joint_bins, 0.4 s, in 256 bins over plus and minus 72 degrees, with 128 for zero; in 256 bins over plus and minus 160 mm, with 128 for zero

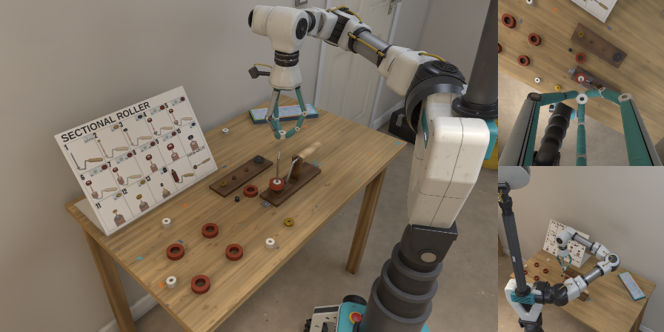R joints 104 51 -80 118 -77 102 5, 406 -147 1011, 0 1 -100, -43 -90 -1, 18, tips 0 -13 198, 14 9 199, -13 8 199. Torso joints 285. Base. Camera 240 731 1555, 23 -77 -59, -96 -29 1

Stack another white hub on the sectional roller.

123 128 125 130 122 124 128 25 128 128 128 128 128 128 128 128 128 128 128 128 128
